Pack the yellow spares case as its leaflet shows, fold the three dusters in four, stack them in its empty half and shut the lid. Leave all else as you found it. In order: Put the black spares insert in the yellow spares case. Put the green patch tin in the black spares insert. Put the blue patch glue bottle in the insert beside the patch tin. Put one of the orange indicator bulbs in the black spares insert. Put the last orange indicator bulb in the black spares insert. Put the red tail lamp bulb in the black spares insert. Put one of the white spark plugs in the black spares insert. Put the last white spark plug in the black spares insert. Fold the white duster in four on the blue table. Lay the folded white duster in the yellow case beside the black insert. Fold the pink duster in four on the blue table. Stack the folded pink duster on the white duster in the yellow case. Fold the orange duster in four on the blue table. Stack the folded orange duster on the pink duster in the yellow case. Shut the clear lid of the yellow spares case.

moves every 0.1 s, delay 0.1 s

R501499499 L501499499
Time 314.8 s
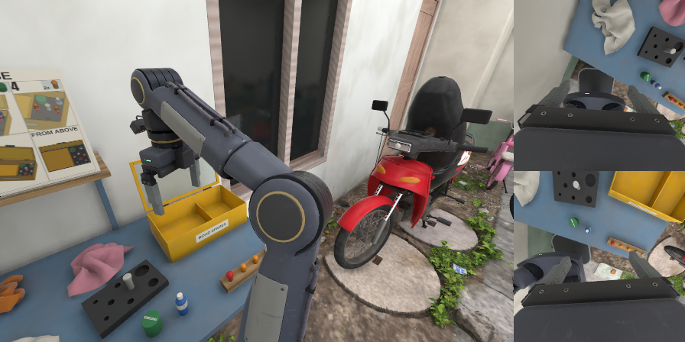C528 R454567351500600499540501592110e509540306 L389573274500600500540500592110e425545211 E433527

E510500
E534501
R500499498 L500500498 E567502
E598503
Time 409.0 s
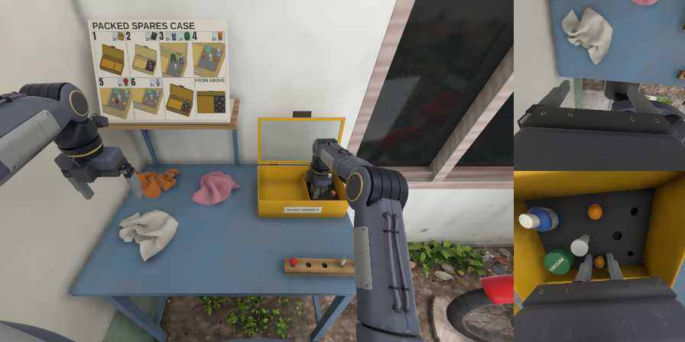C542 R556662399500600501500501400027e558577324 L412595338500600500600500500110e420534259 E500541

hold
hold
R501490499e504499499
R501481499
R501477499
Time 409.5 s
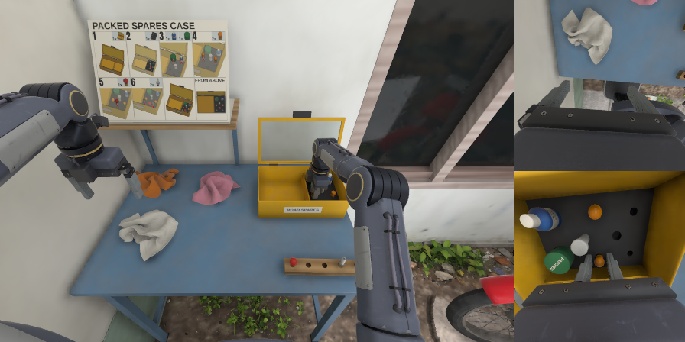C542 R556659399500600501500501400027e559575323 L412595338500600500600500500110e420534259 E500541

R499478497500499500503
R498476494
R496474489500500500505
R495474487
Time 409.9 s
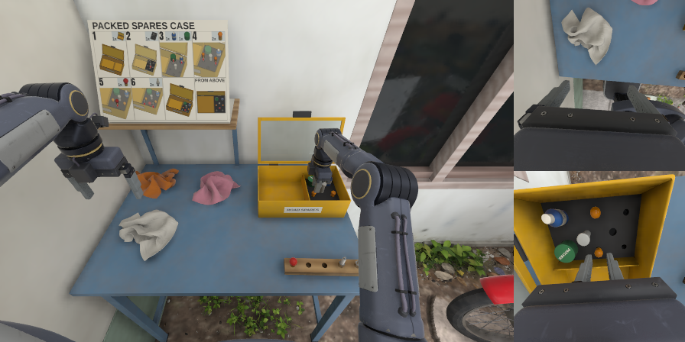C542 R555649397500600501501501400032e559569320 L412595338500600500600500500110e420534259 E500541

R495476486
R492485477
R488493466499500500504
R486497461
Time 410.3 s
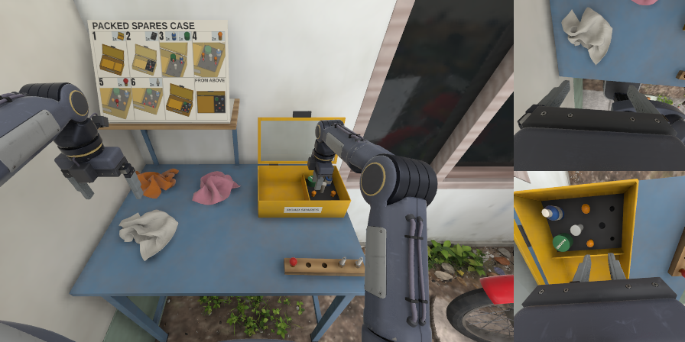C542 R552641389500600501501501400036e559558312 L412595338500600500600500500110e420534259 E500541

R486497461
R486497461
R485498461
R485501462
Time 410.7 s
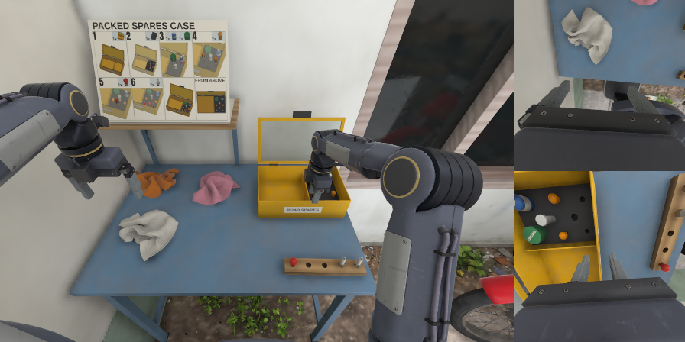C542 R546640372500600500501500400036e559547300 L412595338500600500600500500110e420534260 E500541

R484504461500500500503
R484505462
R484505462
R485505462
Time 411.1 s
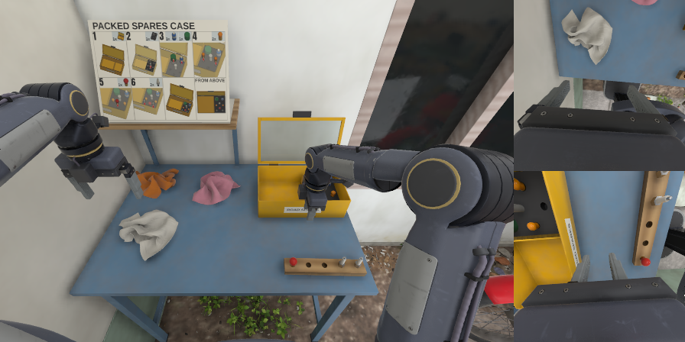C542 R538642356500600501501501400036e559541291 L412595338500600500600500500110e420534260 E500541

R485505461
R485505463
R485505463
R484505462
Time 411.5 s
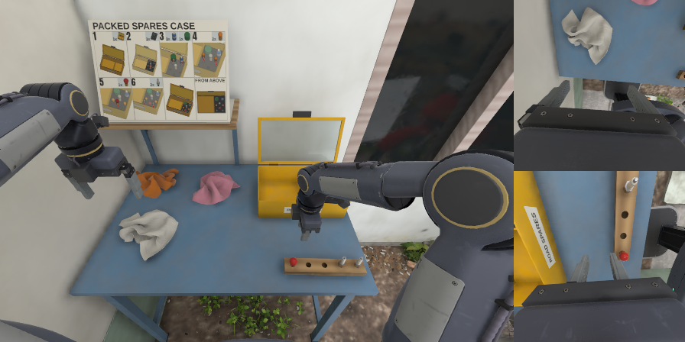C542 R531645340501600501500501400039e558537283 L412595338500600500600500500110e420534260 E500541

R485507465e502496489
R491518479
R498527492
R500520498
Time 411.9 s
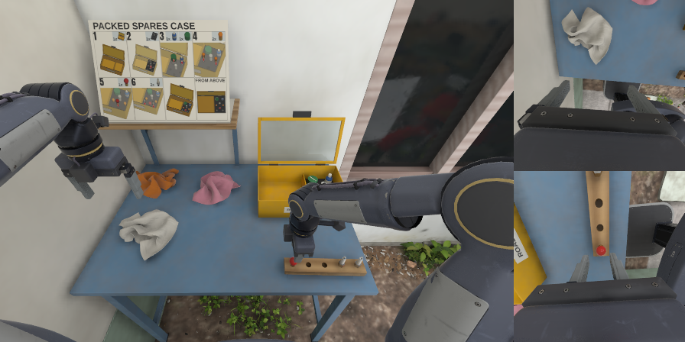C542 R526651328501600500501500400039e557537283 L412595338500600500600500500110e420534260 E500541

hold
R501500499
hold
hold
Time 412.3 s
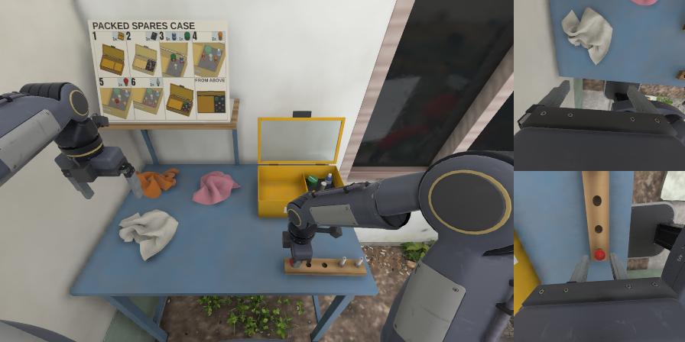C542 R526654328500600500500500400039e556537285 L412595338500600500600500500110e420534260 E500541

hold
hold
R501500500
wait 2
R500499499
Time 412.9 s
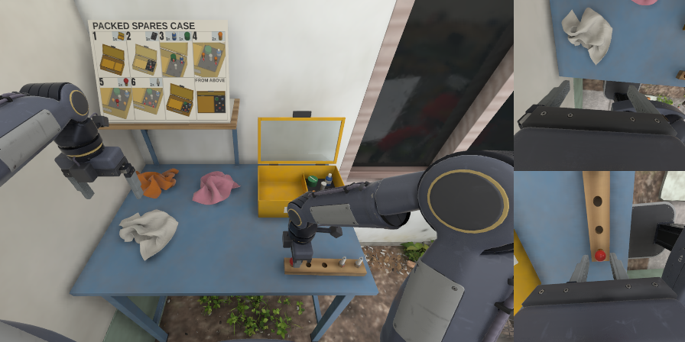C542 R526654328500600500500500400039e556537285 L412595338500600500600500500110e420534260 E500541

hold
R500503499
R500510499500500501500
R500516498500500501497
R500517498
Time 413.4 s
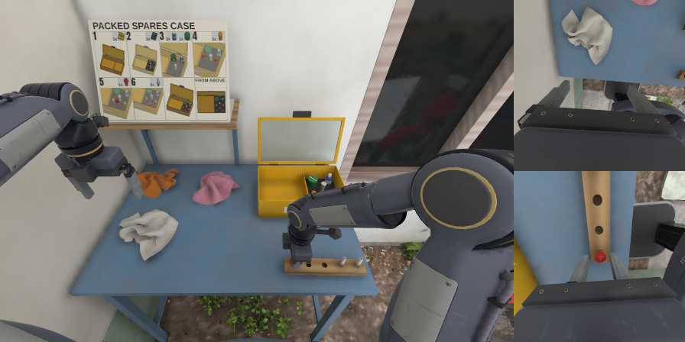C542 R526659328500600500500500400039e555538288 L412595338500600500600500500110e420534260 E500541

R500512499
R500506499
hold
hold
